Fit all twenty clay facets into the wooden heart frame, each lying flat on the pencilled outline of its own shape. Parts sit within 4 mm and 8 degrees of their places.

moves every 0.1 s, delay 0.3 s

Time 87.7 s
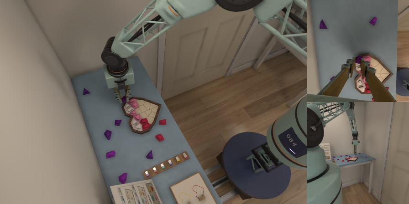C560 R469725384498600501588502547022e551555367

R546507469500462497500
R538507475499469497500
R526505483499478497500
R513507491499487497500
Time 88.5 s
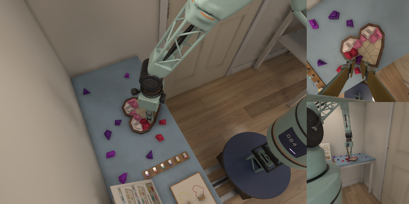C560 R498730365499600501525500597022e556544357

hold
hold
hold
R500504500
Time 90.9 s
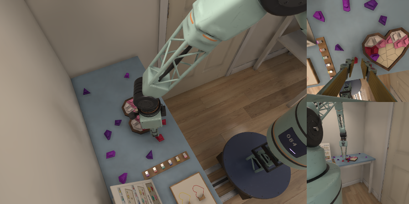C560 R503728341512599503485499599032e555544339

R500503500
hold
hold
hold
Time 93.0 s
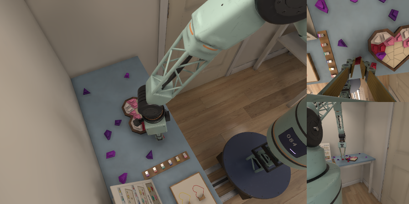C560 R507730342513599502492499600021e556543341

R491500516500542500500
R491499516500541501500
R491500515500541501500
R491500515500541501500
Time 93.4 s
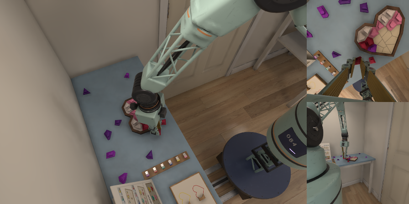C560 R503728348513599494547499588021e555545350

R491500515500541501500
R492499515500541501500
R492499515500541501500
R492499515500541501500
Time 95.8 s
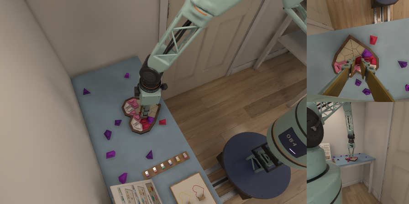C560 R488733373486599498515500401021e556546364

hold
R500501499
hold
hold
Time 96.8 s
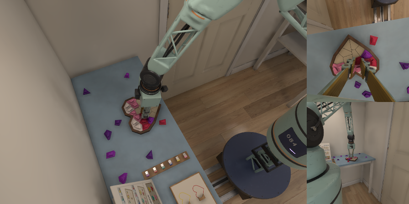C560 R488736372486599498515500401026e555548364

R496480499500496499500
R488487498500489498500
R476494497501480497503
R467494496501470496500
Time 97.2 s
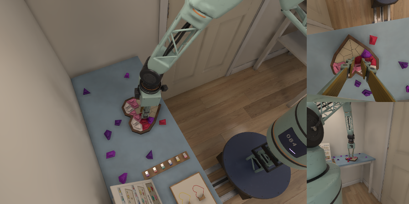C560 R488730372486599498518500402026e557544363

R461494494502465496500
R459497494502464496500
R460500493503463497500
R460503493503464499500
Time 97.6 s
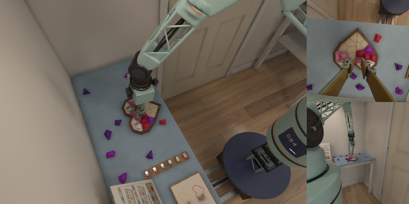C560 R474727370494600496556500417029e552551362

R466505493503469500500
R476504496503478501500
R486506497502488501500
R495510499
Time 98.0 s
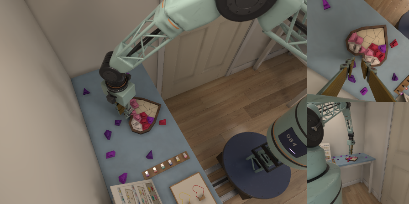C560 R459727367501600498588498453029e544564358

R499511500500499502500
R501507500500500502500
R500503500
hold
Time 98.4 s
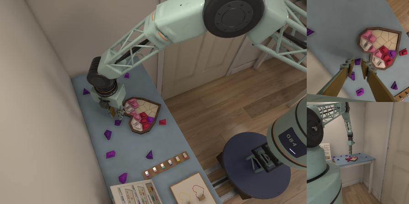C560 R454731366501600500595499468029e541569356

hold
hold
R497506492
R495512485
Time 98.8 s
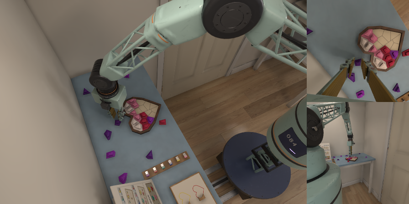C560 R454732366500600500595500468029e542569356

R496515488
R499513496
R500508500
R500505500500500500484
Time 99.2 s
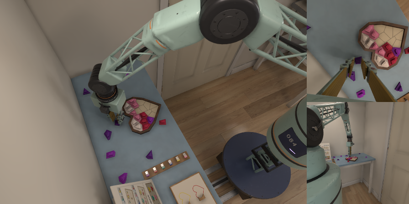C560 R453737362500600500595500468029e540572354

hold
hold
hold
hold
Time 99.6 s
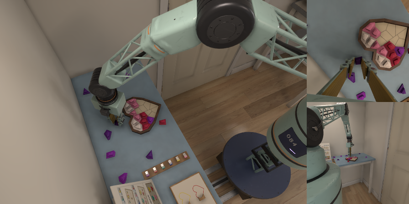C560 R453739362501600500595500468026e539574354

hold
R500498500
R500488500
R501478500500498500500
R506476501500491500500
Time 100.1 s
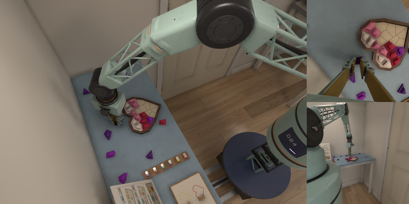C560 R453738362500600500595500468018e539574354

R510482502500483500500
R516490504500473499500
R520497505500465499500
R523500506500462499500
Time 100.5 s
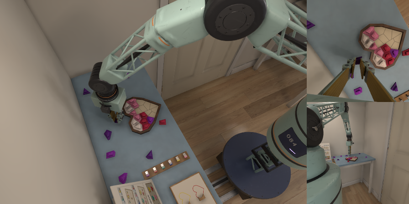C560 R455729362499600500598501481018e543565354

R523500506500461499500
R523498506500461498500
R524499506500461498500
R523498506500461498500
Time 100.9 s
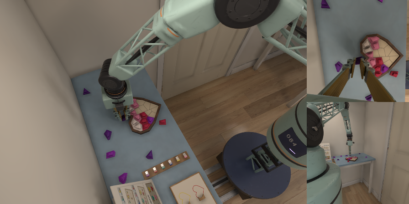C560 R466728365499600500589501545018e547558356

R523497505500461499500
R522498505500461499500
R523499506500461499500
R523500506500462499500
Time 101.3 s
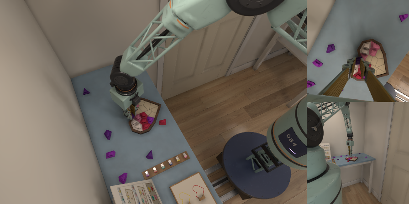C560 R475728368499600500554501584018e551552358

R523501506501463499500
R522500505501463499500
R521501505500463498500
R522503505500463498500
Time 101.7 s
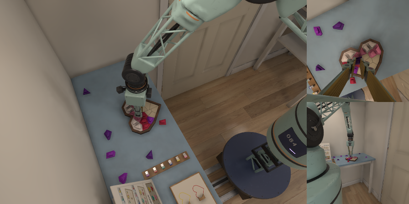C560 R485728370499600500498500600018e554547360

R522502505500462499500
R521501505500464500500
R517501505500472499500
R511504503500481499500
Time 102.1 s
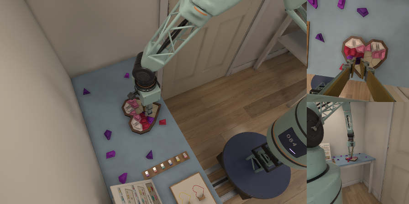C560 R494729373499600500443500582018e557544362

R505508501500491499500
R501511500501498499500
R500509500
R500504500
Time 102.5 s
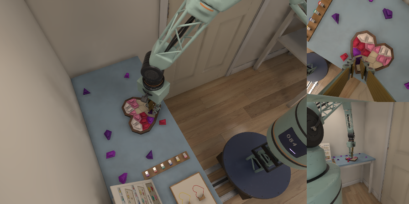C560 R500730374499600499421500561018e558543364

R500501500
hold
hold
hold
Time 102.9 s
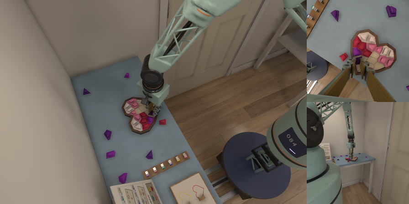C560 R500733374500600500421500561018e556545363

R500503500
R500506501
R500507501
R500505500
R500503497
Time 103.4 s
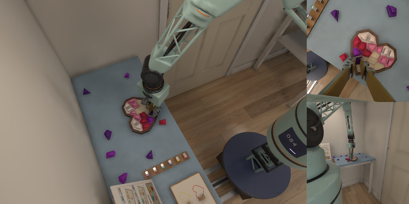C560 R500734374500600500421500561018e556546364

R500503496
hold
hold
R500500500
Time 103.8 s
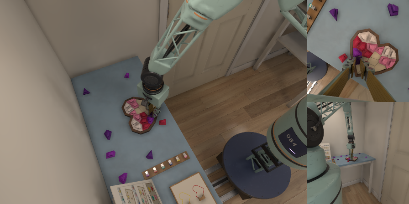C560 R500736373500600500421500561018e555548363

hold
R500500500500499500510
R500500500500499500505
hold
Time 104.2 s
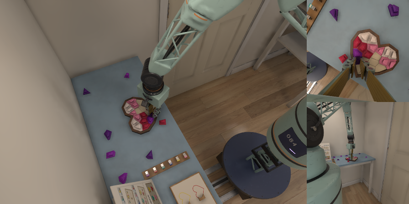C560 R500736373500600500421500561018e555547363

hold
R500498500
R500489500
R500480498
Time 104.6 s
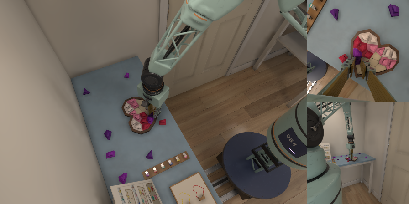C560 R500736373500600500420500560023e555547363

R500482489500496500500
R498490477500491500506
R497493462500485499500
R496490450500481499500
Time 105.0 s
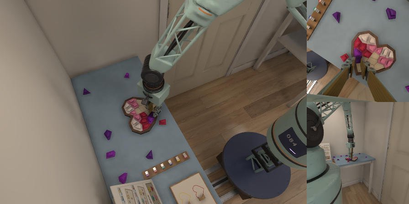C560 R500730371499600500419499558023e558543361

R496491446500479500500
R497494446499479500500
R496498446499479500500
R496501445499479499500
